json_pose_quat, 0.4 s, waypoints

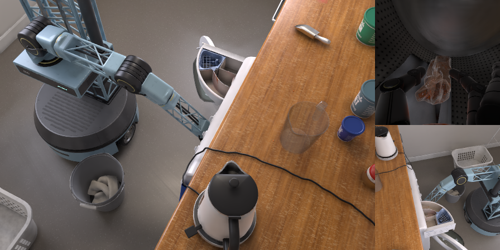R 13 1069 423, -9 86 -51, 99 11 1, 55, tips 0 -40 176, 30 124 157, 0 39 178, -30 124 157. Camera 735 1042 1884, -46 -22 -86, -44 90 1
{"arm": {"position": [0.013, 1.069, 0.423], "rotation": [0.369, -0.577, -0.648, -0.333], "gripper": 0.055, "thumb": [0.000, -0.040, 0.176], "index": [0.030, 0.124, 0.157], "middle": [0.000, 0.039, 0.178], "ring": [-0.030, 0.124, 0.157]}}

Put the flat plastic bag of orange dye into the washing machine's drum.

{"arm": {"position": [0.020, 1.025, 0.468], "rotation": [0.412, -0.563, -0.599, -0.393], "gripper": 0.056, "thumb": [0.000, -0.041, 0.176], "index": [0.030, 0.124, 0.158], "ring": [-0.030, 0.125, 0.156]}}
